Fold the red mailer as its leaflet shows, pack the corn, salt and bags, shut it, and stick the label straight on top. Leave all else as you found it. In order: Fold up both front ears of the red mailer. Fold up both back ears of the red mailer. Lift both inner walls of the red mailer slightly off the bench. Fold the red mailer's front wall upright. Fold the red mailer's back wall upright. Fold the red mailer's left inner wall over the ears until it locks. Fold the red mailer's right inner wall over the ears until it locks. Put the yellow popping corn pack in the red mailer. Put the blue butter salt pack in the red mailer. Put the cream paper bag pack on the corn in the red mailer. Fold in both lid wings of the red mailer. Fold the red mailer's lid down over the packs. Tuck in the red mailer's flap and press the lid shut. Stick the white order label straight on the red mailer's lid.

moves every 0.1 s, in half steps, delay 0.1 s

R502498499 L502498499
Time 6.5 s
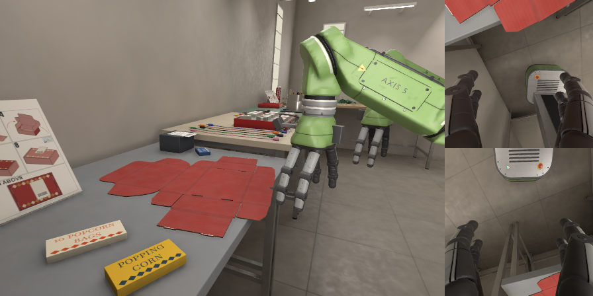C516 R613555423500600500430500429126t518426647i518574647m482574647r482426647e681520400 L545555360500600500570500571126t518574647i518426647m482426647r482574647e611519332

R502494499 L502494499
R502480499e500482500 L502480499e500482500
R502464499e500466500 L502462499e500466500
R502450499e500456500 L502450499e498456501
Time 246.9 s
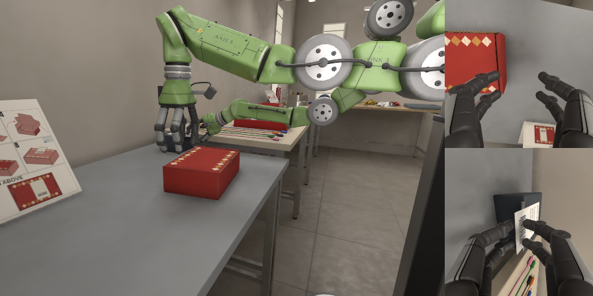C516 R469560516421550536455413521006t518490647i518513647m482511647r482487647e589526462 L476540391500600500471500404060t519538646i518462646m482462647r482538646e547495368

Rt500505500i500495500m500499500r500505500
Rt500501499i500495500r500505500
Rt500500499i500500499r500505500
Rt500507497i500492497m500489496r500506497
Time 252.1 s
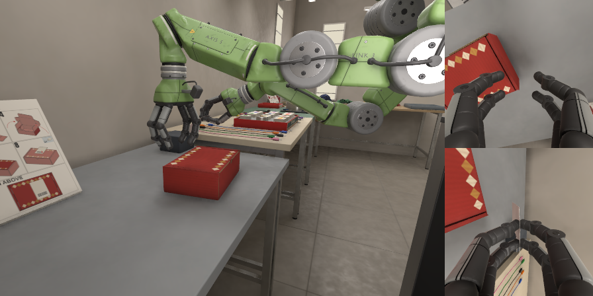C516 R488533459419550530453413517000t518496646i518507646m482506647r482495645e613528439 L472540401500600499424500435044t519530646i518470646m482470647r482530646e540493370

R525504384500492500500 L495496563503560501500t500496500i500505500m500506500r500495500
R525504384500492500500 L494496564503558501500t500496500i500505500m500506500r500495500
R524506391500494500500 L494498560501554502500t500496500i500504500m500506500r500495500
R516502432498496501500 L499498538501534502500t500496500i500504500m500506500r500495500
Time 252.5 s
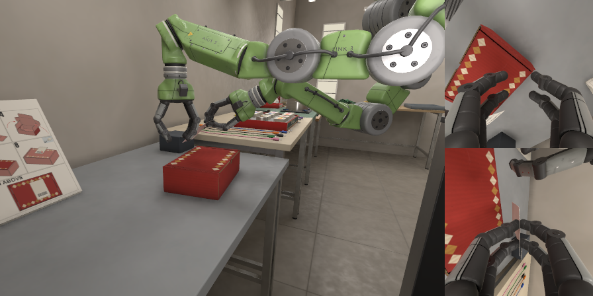C516 R493534438418550527452413515000t518496646i518507646m482506647r482495645e616528438 L470539413501600500405501469034t519525646i518475646m482476647r482525646e537491376

R506500475 L501498513501514502500t500496500i500504500m500506500r500495500
Lt500496500i500504500m500506500r500495500
R500498500500498500500 Lt500496500i500504500m500506499r500495500
Lt500496500i500504500m500506499r500495500
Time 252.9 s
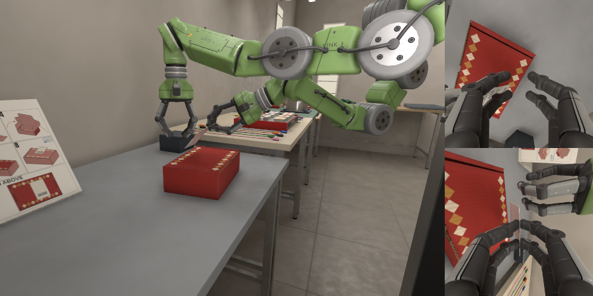C516 R495534429417550525452413515000t518496646i518507646m482506647r482495645e616528437 L470539418500600500401500485025t519520646i518480646m482483647r482519646e535490379

R502500499 Lt500496500i500504500m500505500r500495500
Lt500496500i500504500m500504500r500495500
Lt500496500i500504500m500504500r500495500
Lt500496500i500504500m500505500r500495500
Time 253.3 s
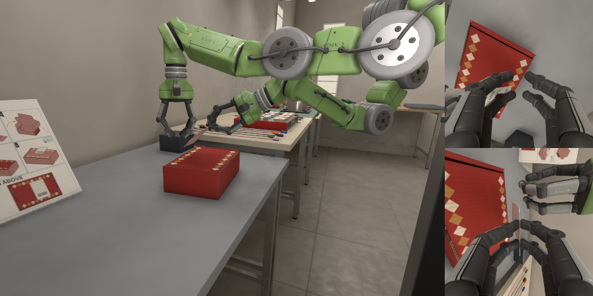C516 R495535429417550525452413515000t518496646i518507646m482506647r482495645e616528437 L470539418500600500401500484015t519515646i518484646m482488647r482514647e536490379

R501500497 Lt500496500i500504500r500495500
Lt500496500i500504500m500505500r500495500
Lt500496500i500505500r500495500
Ri500478487m500479488r500512494 Lt500496500i500505500r500496500
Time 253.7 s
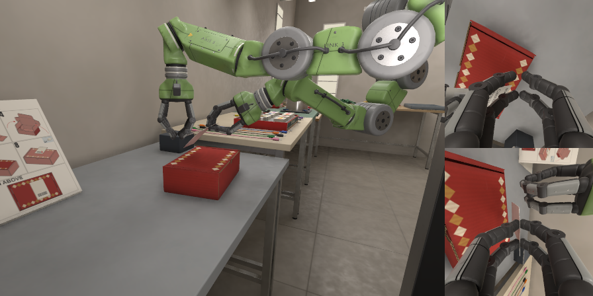C516 R495535429417550525452413515000t518496646i518507646m482506647r482495645e616528437 L470539418500600500401500484004t519510646i518489646m482493647r482508647e536490379

Lt500496500i500505500
R500510500 Lt500498500i500502500m500502499r500498499
R496532500 Lt500497499i500505498m500508497r500492497
R496542500 Lt500493497i500511495m500514494r500486494
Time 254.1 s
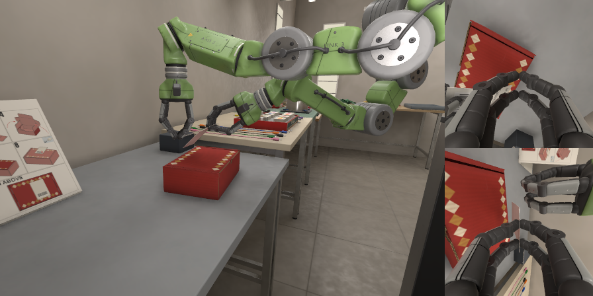C516 R495536429417550525452413515000t518496646i518507646m482506646r482495645e616529437 L470539418500600500401500484000t519507647i518493647m482493647r482507648e536490379

R498538501 Lt500489494i500517491m500519490r500480490
R505530498 Lt500496498i500507497m500510496r500490496
R514528496 Lt500498499i500504498m500506497r500494497
R517524495 L509504509t500499499i500503498
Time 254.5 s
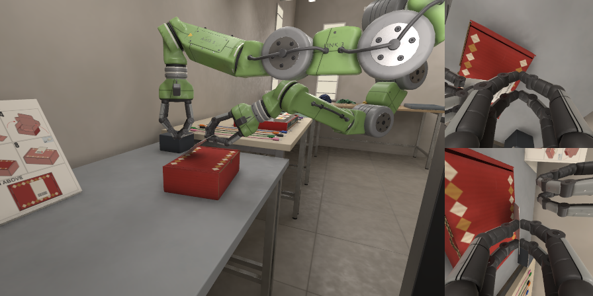C516 R494544429417550525452413515000t518496646i518507646m482506646r482495645e617530438 L470539418500600500401500484000t519506646i518494646m482495647r482505647e536490379

R514516496 L518514527m500506497r500494497
R509510496 L525522541m500506497r500494497
R507508497 L525524546
R506508499 L524526540m500505497
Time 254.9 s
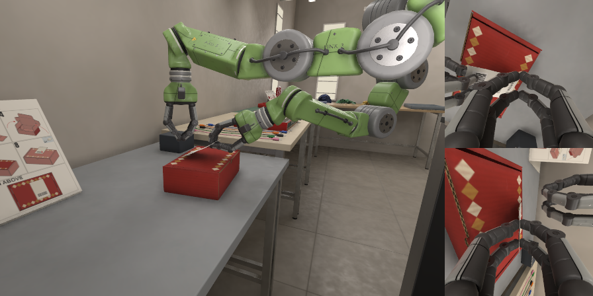C516 R496548428417550525452413515000t518496646i518507646m482506646r482495645e620531439 L473542423500600500401500484000t519507646i518494646m482494647r482506647e537491382

R506506499 L521526532r500495497
R505504498 L518526527
R505504496 L520524526m500505498
L517528519r500495498
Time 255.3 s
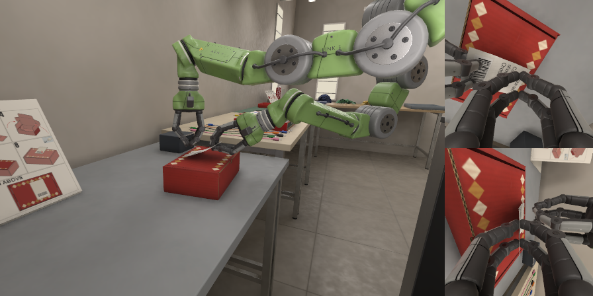C516 R497550428417550525452413515000t518496646i518507646m482506646r482495645e621531439 L477548431500600500401500484000t519507646i518494646m482494646r482506646e539493386

L509536509
L504538500
L505532496r500495498
L506528493
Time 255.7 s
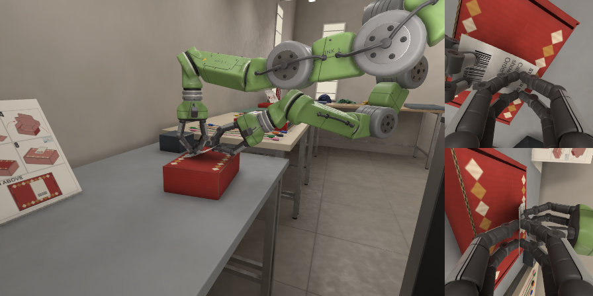C516 R498550428417550525452413515000t518496646i518507646m482506646r482495645e621531439 L479555434500600500401500484000t519507646i518494646m482494646r482506646e540495387

L508532494t500496499i500506498m500508497r500493497
L509538491t500492497i500512495m500514494r500486494
Lt500490496i500516493m500517492r500483492
Rt500506497i500489494m500490495r500506498 Lm500517492
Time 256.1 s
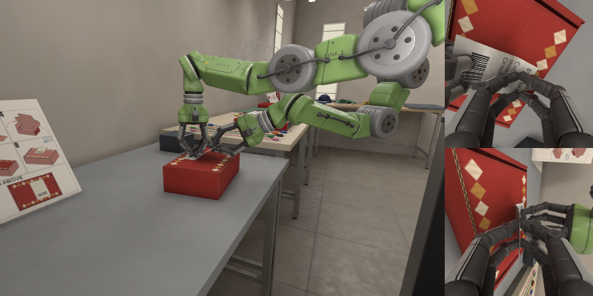C516 R498550428417550525452413514000t518496646i518507646m482506646r482495645e621531439 L479557434498600501401498484000t519505645i518494645m482494645r482505645e541497386

Rt500499500i500500501m500499500r500501500
Ri500501500m500501500r500499500 Lm500517493r500483493
Rt500499500i500502500m500501500r500498500
Rt500498499i500502499m500502499r500498499
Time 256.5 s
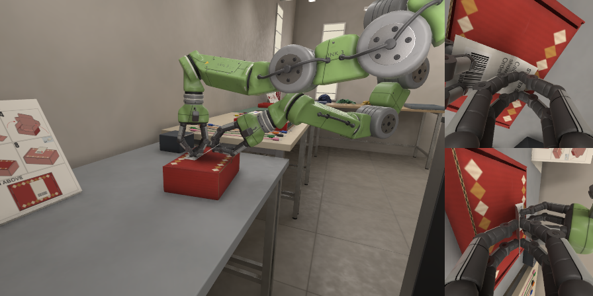C516 R498550428417550525452413514000t518494647i518508647m482507647r482494646e621531439 L479557434498600501401498484000t519505645i518494645m482495645r482505645e541497386

Rt500498500i500503500m500503500r500497500 Lm500518492
Rt500490499i500509500m500509500r500490500 Lr500482492
Rt500486499i500510500m500511500r500486500
Rt500486499r500485500
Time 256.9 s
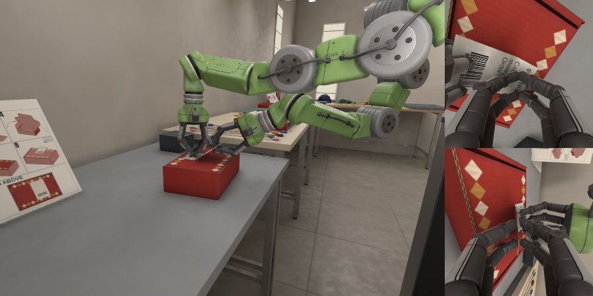C516 R498550428417550525453413514005t518490647i518511646m482510647r482489646e621531439 L479557434498600501401498484000t519505645i518494645m482495645r482505645e541497386

Rm500505500r500488500
Ri500501501r500492501
Rt500503499i500495499m500494498r500504499
Rt500510498i500487496m500486495r500517496
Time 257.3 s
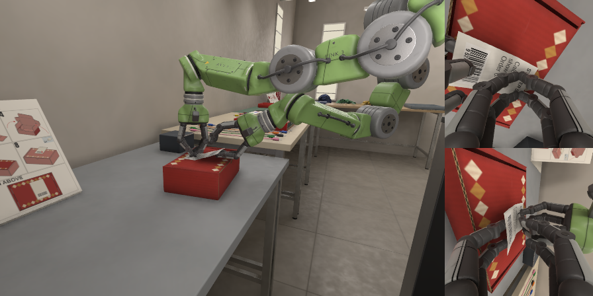C516 R498550428417550525453413514027t518475646i518519646m482519646r482474646e621531439 L479557434498600501401498484000t519505645i518494645m482495645r482505645e541497386

Rt500513496i500484493m500483493r500521494
Rt500512496i500486494m500486494r500518494
Rt500507498i500493497m500493497r500510496
R504496498t500504500i500499501m500498501r500504499
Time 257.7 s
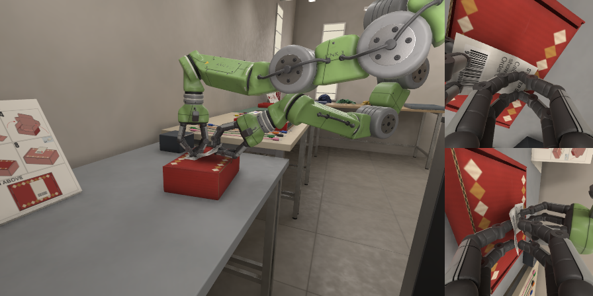C516 R498550428417550525452413514002t518486644i518504641m482503640r482489643e620531439 L479557434498600501401498484000t519505645i518494645m482495645r482505645e541497386

R505494498t500500501i500503503m500501503r500501501
R507494497t500499501i500504503m500502503r500500501
R509494496i500504503m500503503
R509494496t500501500i500504502m500503502r500500501
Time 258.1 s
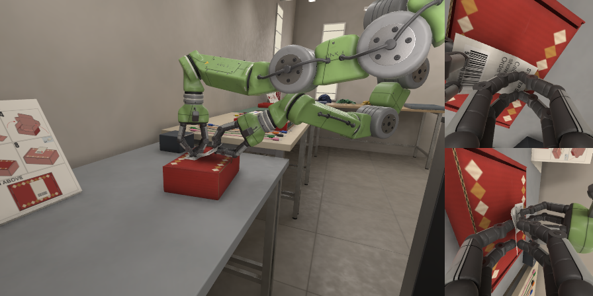C516 R498550427417550525452413514003t518486645i518505643m482504643r482487645e621531439 L479557434498600501401498484000t519505645i518494645m482495645r482505645e541497386

R511492495i500503502
R511490495m500502501r500501500
R512490497t501503499
R514490496i500501501
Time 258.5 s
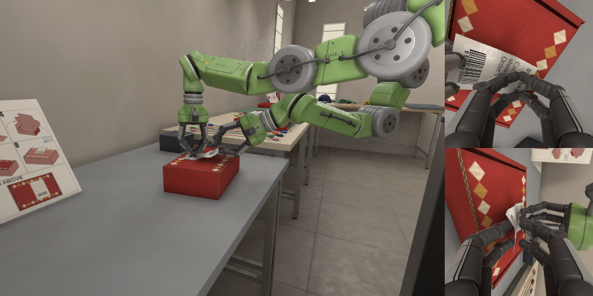C516 R499549427417550525453413514009t518483647i518509645m482507645r482484648e622531440 L479557434498600501401498485000t519505645i518494645m482495645r482505645e541497386

R515490495
R515490493
R515488495
R516490497t500496500i500509500m500511501r500501496
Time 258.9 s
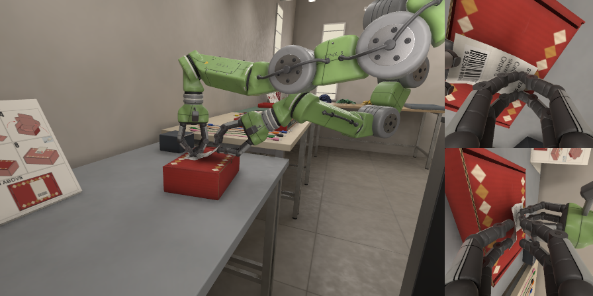C516 R501548426417549524453413515008t519485646i518510646m482508645r482481649e623531440 L479557434498600501401499484000t519505645i518494645m482495645r482505645e541497386

R517492499501502497500
R515492500 L508536492
Ri500504501r500505495
Rm500502500
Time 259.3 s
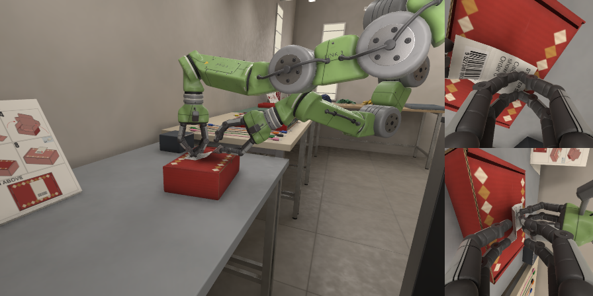C516 R502547426416549524453413514019t519482646i518518646m482517646r482478648e624530441 L479557434498600501401499484000t519504645i518494645m482495645r482505645e541497386

Rr500500501
hold
hold
R496502500
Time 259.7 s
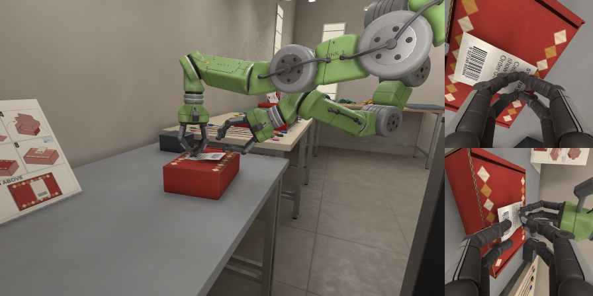C516 R504546426417550525452413515022t519482646i518519647m482519646r482481646e624530441 L479557434498600501401498484000t519505645i518494645m482495645r482505645e541497386

R494504501
R492504501
hold
R496502502
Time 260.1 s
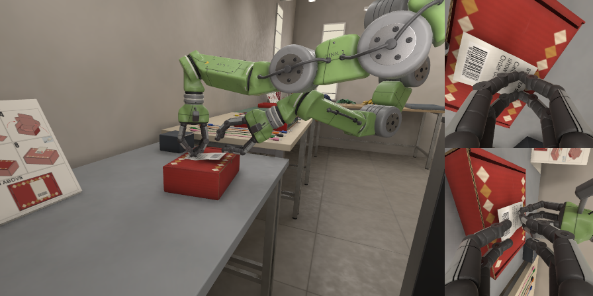C516 R503547426417550525452413515022t519482646i518519647m482519646r482481647e624530440 L479557434498600501401498484000t519505645i518494645m482495645r482505645e541497386

hold
hold
R505496498 L503520497
R517490499499500498500t500497500i500502500m500503500r500497500 L499504498
R539486513497500488500t500491500i500508500m500509500r500491500 L500490500m500518492
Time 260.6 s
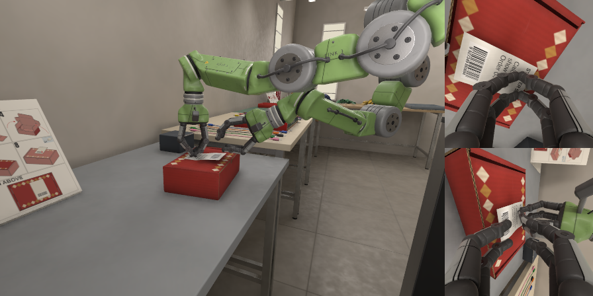C516 R504546426417550525452413515022t519481646i518519647m482519646r482481647e624530441 L479557434499600501401499484000t519505645i518494646m482495646r482505646e540497386

R554482533495500478500i500508500 L504478498
R552472558491502471500t500494500 L517476495e507512497
R541462578489502465500e505486496 L533484490e519524489
R526462589488500464500 L538496487
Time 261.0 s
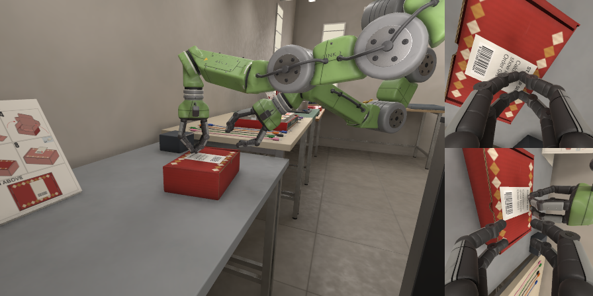C516 R513542435427565522438424519038t519473646i518527647m482527646r482473647e629527442 L481553433500600500401500484000t519505646i518494646m482495646r482505646e541497386

R512466595488500464500 L534502487
R503474601490500463500 L527508488
R500478598491500465500 L524510489t500493497i500511495m500514494r500486494
R502484563495500478500 L517522495t500499499i500503499m500506498r500494498
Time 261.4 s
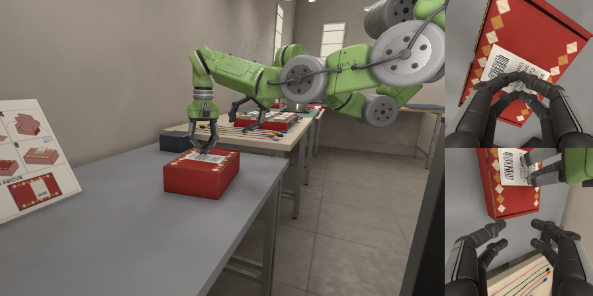C516 R516536456447583516420444524039t519472646i518528647m482528646r482472647e620522439 L487554431499600500401499484000t519505646i518494646m482495646r482505646e546502383

L510532498m500505498r500495498
L505524498t500499499
R501500497 L505514496i500503499
L503500497m500505498r500495498
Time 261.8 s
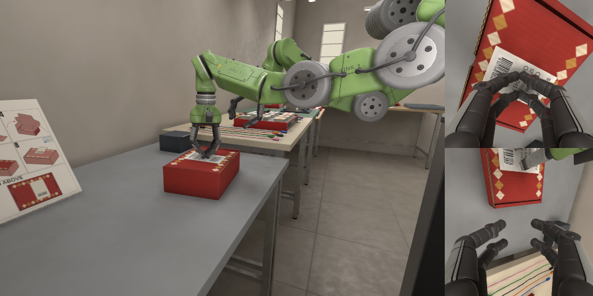C516 R517535461452586514417450525039t519472646i518528647m482528646r482472647e613519441 L489557431499600501401499484000t519507646i518494646m482494646r482506646e548504382

L505486496
L521478493i500503498m500505498
L538480487m500504498r500495498
L547494483
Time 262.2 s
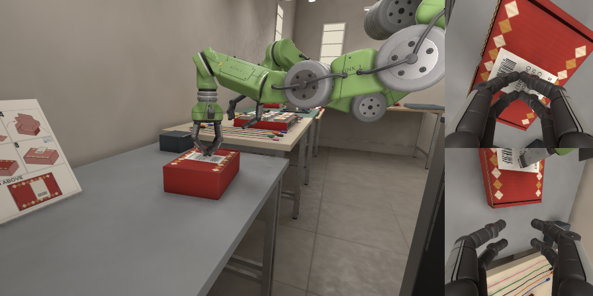C516 R516535461452587514417450525039t519472646i518528647m482528646r482472647e613519441 L491554430500600500401500484000t519507646i518494646m482494647r482506647e549504382

L544508485i500503499
L526524490
L509530496r500496498
L502522499
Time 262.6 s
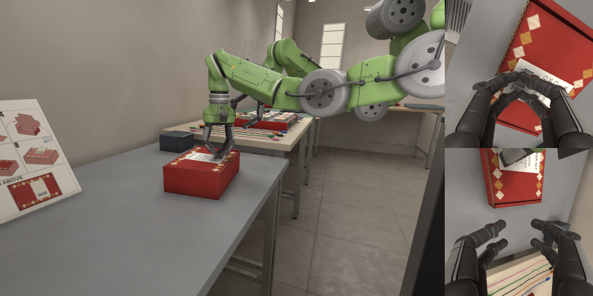C516 R517535461452586515417450525039t519472646i518528647m482528646r482472647e613519441 L499557428499600500401499484000t519507646i518494646m482494646r482506646e556508378

L502510499m500504498
R502500499 L502494499t500494498i500509496m500510496r500490496
L499472498t500492496i500512494m500513494r500487494
L488436497t500499498i500504497m500505497r500495497
